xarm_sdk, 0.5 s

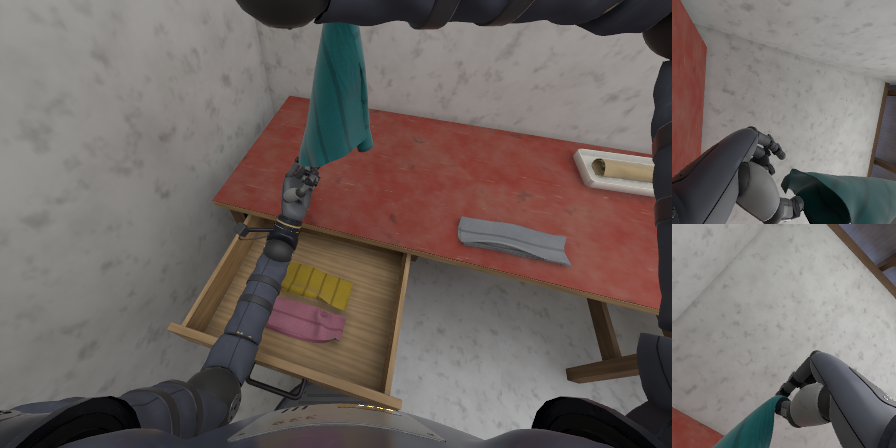R 543 -16 1341, 71 -22 -67, 64 -19 74, 0, tips 15 38 125, 16 52 126, 7 45 62, -10 43 56, -22 42 51. L 572 54 1025, 12 -59 80, -98 -19 1, 36, tips 15 -12 124, 15 -81 125, 6 -43 74, -10 -40 66, -22 -39 60. Base. Head 0 54. Camera 123 0 1426, 58 0 -81, 0 -100 0
right.set_servo_cartesian([542.6, -16.1, 1341.3, 132.1, 0.1, 73.1])
right.set_gripper_position(0)
right.move_thumb(14.6, 38.0, 125.2)
right.move_index(16.5, 51.9, 125.8)
right.move_middle(6.6, 45.0, 62.4)
right.move_ring(-10.0, 43.0, 55.9)
right.move_little(-21.9, 41.5, 51.1)
left.set_servo_cartesian([571.7, 54.4, 1024.6, 0.8, -37.1, 100.6])
left.set_gripper_position(315)
left.move_thumb(15.0, -11.6, 124.1)
left.move_index(15.2, -81.4, 125.2)
left.move_middle(6.4, -43.1, 73.9)
left.move_ring(-9.8, -40.5, 66.0)
left.move_little(-21.7, -39.5, 59.9)
base.move(0.0, 0.0, 0.0)
head.move(0.0, 54.3)

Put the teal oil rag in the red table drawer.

right.set_servo_cartesian([542.5, -16.2, 1341.4, 132.1, 0.1, 73.1])
right.move_thumb(18.6, 66.7, 112.7)
right.move_index(22.4, 23.6, 111.9)
right.move_middle(6.6, 45.0, 62.3)
right.move_ring(-10.2, 43.2, 55.8)
right.move_little(-21.4, 41.3, 51.5)
left.set_servo_cartesian([576.6, 48.3, 1032.1, 0.8, -37.1, 100.6])
left.set_gripper_position(226)
left.move_thumb(15.0, -19.0, 124.1)
left.move_index(15.2, -74.2, 125.3)
left.move_middle(6.4, -43.1, 74.0)
left.move_ring(-9.8, -40.5, 66.1)
left.move_little(-21.5, -39.5, 60.0)
head.move(-0.1, 54.3)
